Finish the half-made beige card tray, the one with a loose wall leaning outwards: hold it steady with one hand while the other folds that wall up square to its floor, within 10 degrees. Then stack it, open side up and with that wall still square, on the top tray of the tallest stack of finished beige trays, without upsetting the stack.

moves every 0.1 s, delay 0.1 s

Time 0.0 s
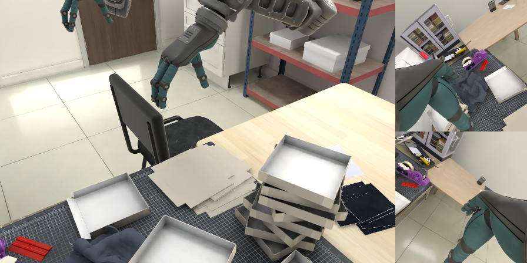C535 R421577494500600500417500444096t515488623i521606624m504606625r487607622e423582579 L489582407500600499583500555096t515512623i521394624m504394625r487393622e572562478

hold
R500503500 L500503500
R500509500e500509500 L500509500e500509500
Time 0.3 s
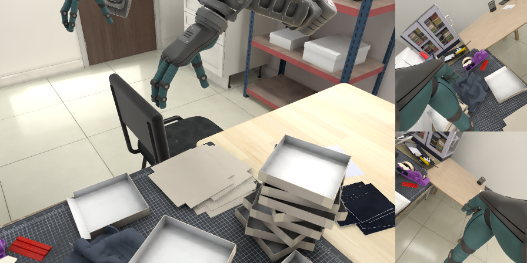C535 R421577494500600500417500444096t515488623i521606624m504606625r487607622e423582579 L489583407500600499583500555096t515512623i521394624m504394625r487393622e572562478

R500517500e500518499 L500517500e500518500
R500523500e500523500 L500523500e500523500
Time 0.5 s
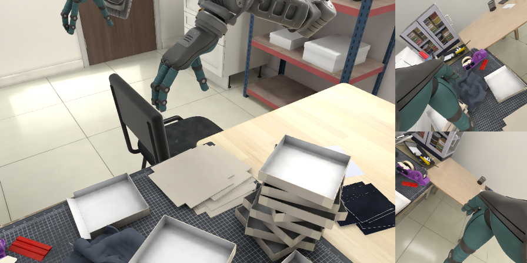C535 R421581494501600500417500444096t515488623i521606624m504606625r487607622e423586579 L489587407500600499583500555096t515512623i521394624m504394625r487393622e572566478

R500526500e501523503 L500526500e500523502
R500525500e501522503 L500525500e500522502
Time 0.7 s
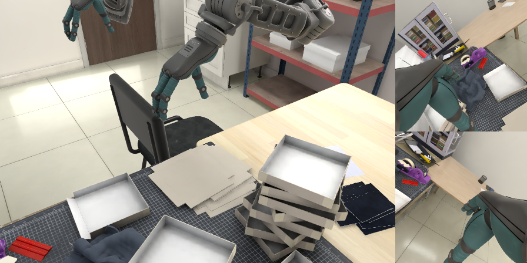C535 R421587494501600500417500444096t515488623i521606624m504606625r487607622e423591580 L489592407500600499583500555096t515512623i521394624m504394625r487393622e572571478

R500522501e500521501 L500522500e500520501
R500519500e499520499 L500519500e500520499
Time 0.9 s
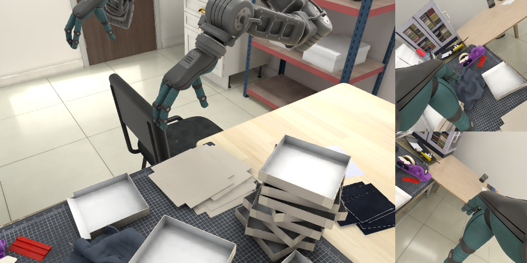C535 R421592494501600500417500444096t515488623i521606624m504606625r487607622e423596580 L489597407500600499583500555096t515512623i521394624m504394625r487393622e572575478

R500519500e499521499 L500519500e500521499
R500516500e499520497 L500516500e500520498
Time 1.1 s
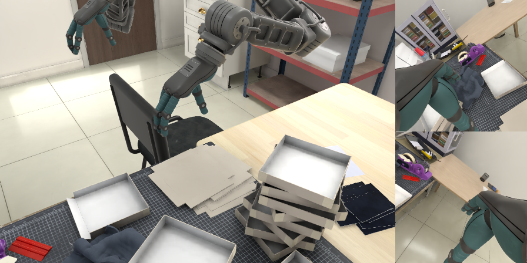C535 R421596494500600500417500444096t515488623i521606624m504606625r487607622e423600580 L489601407500600499583500555096t515512623i521394624m504394625r487393622e572580478

R500509500e500514496 L500509500e500514498
hold
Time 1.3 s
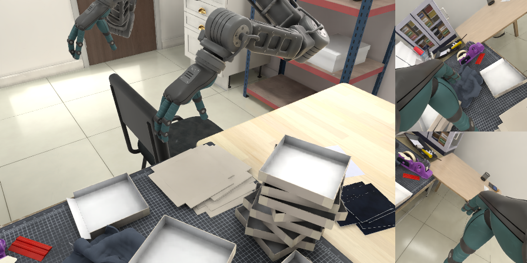C535 R421598494500600500417500444096t515488623i521606624m504606625r487607622e423604579 L489604407500600499583500555096t515512623i521394624m504394625r487393622e572583478

hold
hold
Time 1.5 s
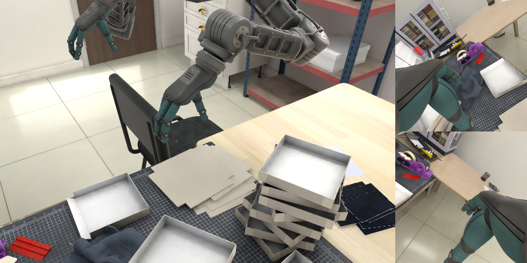C535 R421598494500600500417500444096t515488623i521606624m504606625r487607622e423604579 L489603407500600499583500555096t515512623i521394624m504394625r487393622e572583477

hold
hold
B500500503
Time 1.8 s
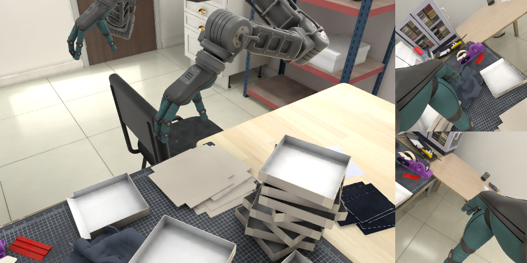C535 R421598494500600500417500444096t515488623i521606624m504606625r487607622e423604579 L489604407500600499583500555096t515512623i521394624m504394625r487393622e572583477

B500502511
B500503522
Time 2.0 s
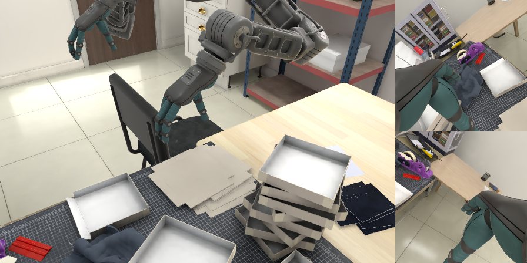C535 R421598493500600500418500443096t515488623i521606624m504606625r487607622e423604578 L491604407500600499582500557096t515512623i521394624m504394625r487393622e574583478

B500505533
B500507543
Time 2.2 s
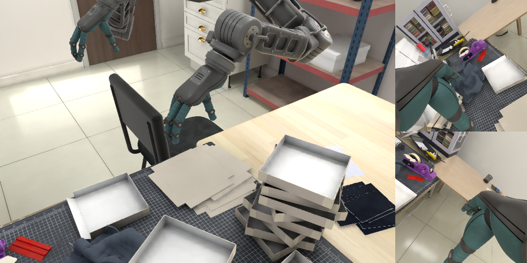C535 R425598489500600500420500440096t515488623i521606624m504606625r487607622e423604574 L499604406500600499580500560096t515512623i521394624m504394625r487393622e578583482

B501508553
B501509561
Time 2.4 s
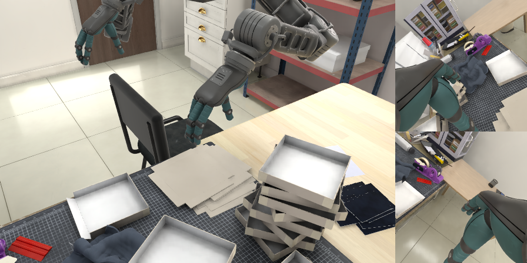C535 R432598483500600500425500434096t515488623i521606624m504606625r487607622e423604567 L512604406500600499575500566096t515512623i521394624m504394625r487393622e585583487

B501511567
B502512572
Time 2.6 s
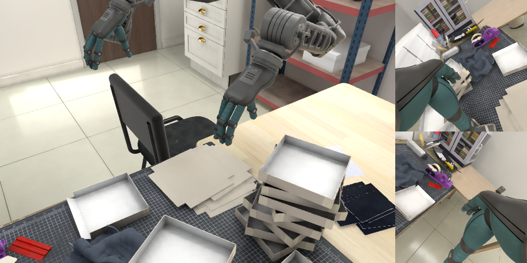C535 R441598476500600500432500427096t515488623i521606624m504606625r487607622e424604558 L528604407500600499568500573096t515512623i521394624m504394625r487393622e593583495

B503512577
B504512580
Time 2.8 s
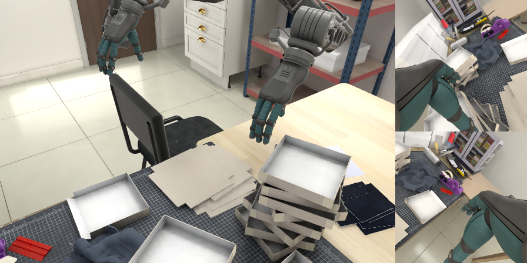C535 R453598468500600500441500419096t515488623i521606624m504606625r487607622e426604548 L547604409500600499559501581096t515512623i521394624m504394625r487393622e601583505

B504512580
B505511579
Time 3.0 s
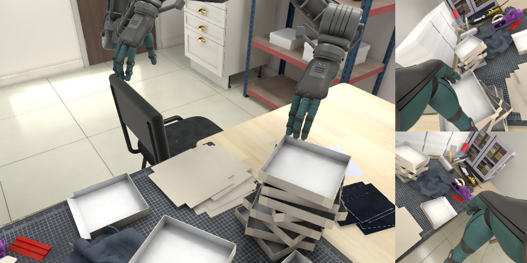C535 R465598461500600500451500413096t515488623i521606624m504606625r487607622e429604538 L566604415500600499549501587096t515512623i521394624m504394625r487393622e608583516

B506510577
B506510573
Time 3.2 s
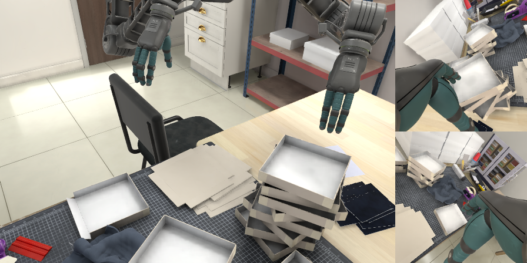C535 R478598456500600500462500408096t515488623i521606624m504606625r487607622e433604528 L583604422500600499538501592096t515512623i521394624m504394625r487393622e613583527

B505509567
B505508560
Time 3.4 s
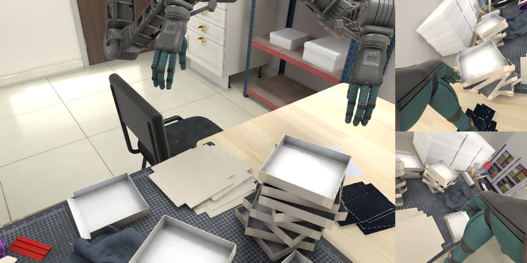C535 R489598453500600500472500404096t515488623i521606624m504606625r487607622e437604520 L598604429501600499529501596096t515512623i521394624m504394625r487393622e616583537

B505506553
B505505544
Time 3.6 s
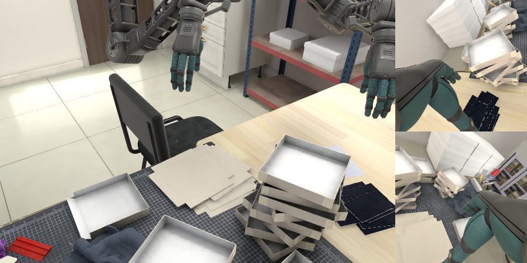C535 R498598451500600500480500402096t515488623i521606624m504606625r487607622e441604513 L608604437501600499521501598096t515512623i521394624m504394625r487393622e618583546

B504503533
B502502522
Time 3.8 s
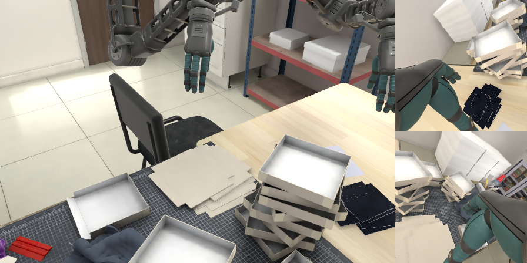C535 R504598450500600500485500401096t515488623i521606624m504606625r487607622e443604509 L615604441501600499515501599096t515512623i521394624m504394625r487393622e618583551

B501501511
hold
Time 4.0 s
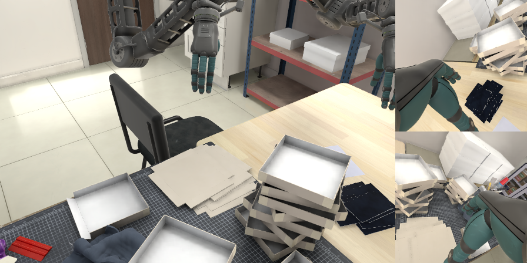C535 R506598450500600500487500401096t515488623i521606624m504606625r487607622e444604507 L617604444501600500513500599096t515512623i521394624m504394625r487393622e619583553

hold
hold
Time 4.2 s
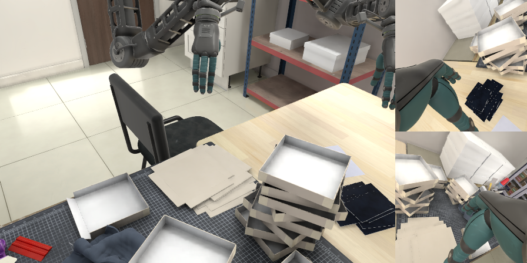C535 R506598450500600500487500401096t515488623i521606624m504606625r487607622e444604508 L617604443501600499513500599096t515512623i521394624m504394625r487393622e619583553

hold
hold
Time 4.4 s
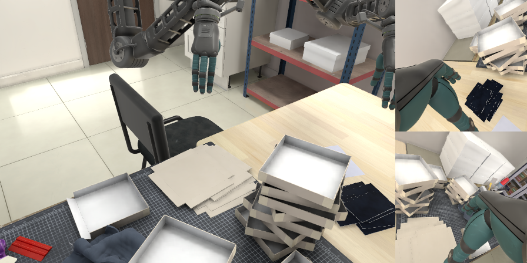C535 R506598450500600500487500401096t515488623i521606624m504606625r487607622e444604508 L617604443501600500513500599096t515512623i521394624m504394625r487393622e619583553

R499500499t500501500i500499500m500499500r500499500 L498500499t500499500i500501500m500501500r500501500
R494503497500499500500t500505501i500495501m500495500r500495500e489499496 L491498496500502500500t500489501i500512501m500512500r500512500
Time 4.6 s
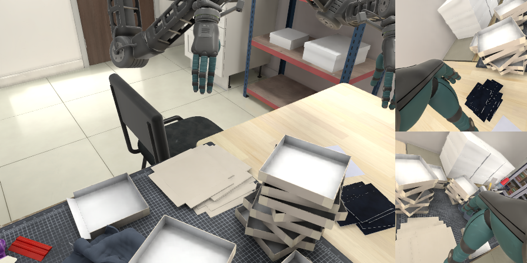C535 R506598450500600500487500401096t515488623i521605624m504606625r487607622e444604508 L616604443501600500513500599096t515512623i521395624m504394625r487393622e619583553

R488505494t500504501i500494501e478497493 L481496492499504500500i500513501
R480507491499498500500t500508501i500492501m500495500r500495500e473499497 L470493486498506500500t500485501i500513501m500512500r500512500
